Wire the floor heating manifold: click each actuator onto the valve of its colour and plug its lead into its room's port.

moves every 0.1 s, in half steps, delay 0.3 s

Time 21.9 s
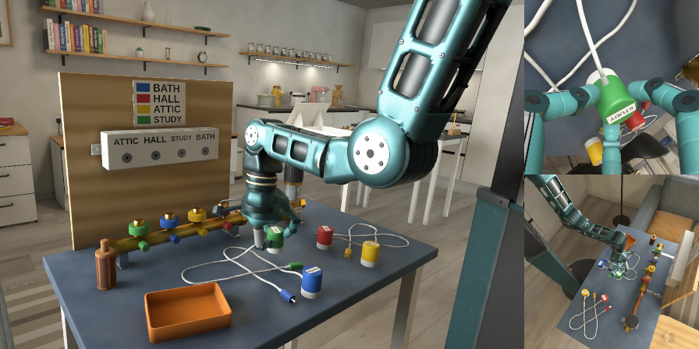C515 R507582430525582551535443574031t500479649i522513651m478513651e541518363

R444444442504488514500i455476461m544477462
R467430442506490519500i455476461m544477462
R486420444508490520500i455476461m544477462
R501414449508492520500i455476461m544477462
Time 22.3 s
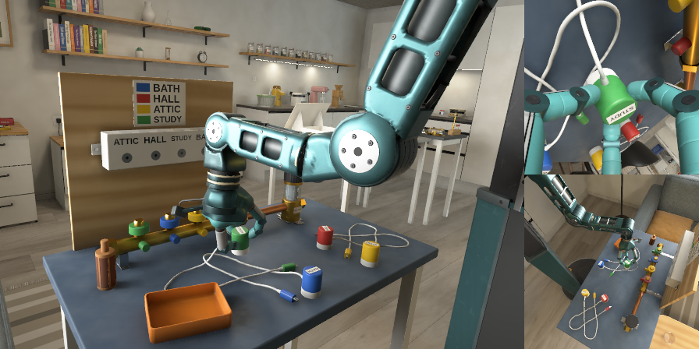C515 R489576419517582555532443576031t500479649i522513651m478513651e538519360

R510412453508492520500i455477460m544477461
R515412452510490520500i455477460m544477461
R513420450511486517500i455477460m544477461
R508454452509474505500i455477460m544477461
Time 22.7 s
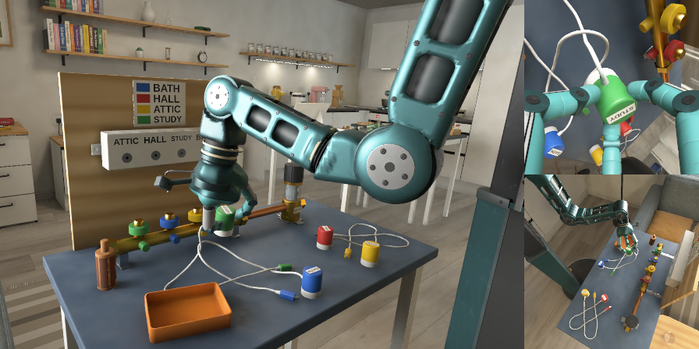C515 R486556406499579561535443574031t500479649i522513651m478513651e547521352

R497494461505462491500i455477460m544478461
R471528486503452484500i455477460m544478461
R441542511502448482500i455477460m544478461
R418538529501446484500i455477460m544478461
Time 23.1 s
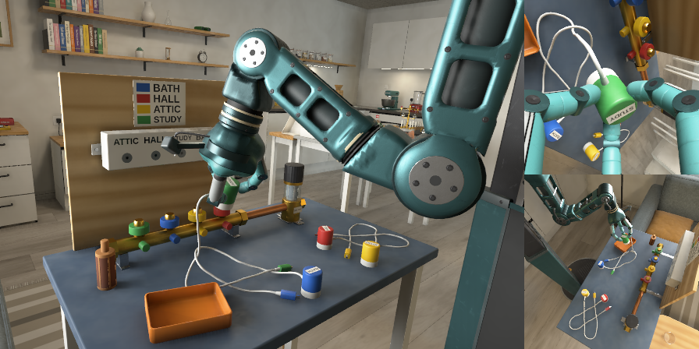C515 R488545397485575564528441576031t500479649i522513651m478513651e553522347

R404526539500444487500t500530482i455477460m545478462
R399516545500444489500i455477460m545478462
R402510551498444487500i455477460m545478462
R407506561500444483500i455477460m545478462
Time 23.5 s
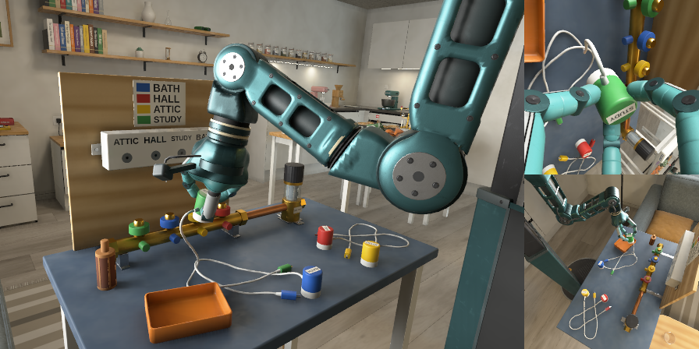C515 R474553400471577557490439578031t500479649i522513651m478513650e541520354

R415506568500446481500i455477460m545478462
R428506568498450480500i454477459m545478461
R443506561496458482500i454477459m545478461
R461502546498468487500t500529482i454477459m545478461
